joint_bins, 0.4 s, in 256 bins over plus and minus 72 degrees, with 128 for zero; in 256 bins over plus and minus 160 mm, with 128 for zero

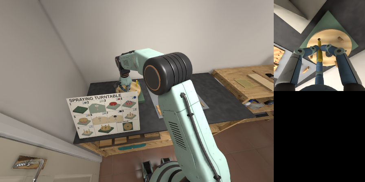R joints -21 36 74 -3 62 8, 547 211 156, 1 0 -100, 97 24 1, 6, tips 0 -10 146, 10 6 146, -10 6 146. Torso joints 274. Base. Camera 50 199 692, 66 -10 -74, -14 -99 0

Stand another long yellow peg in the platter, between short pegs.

128 130 130 128 124 128 0 128 128 128 128 128 128 128 128 128 128 128 128 128
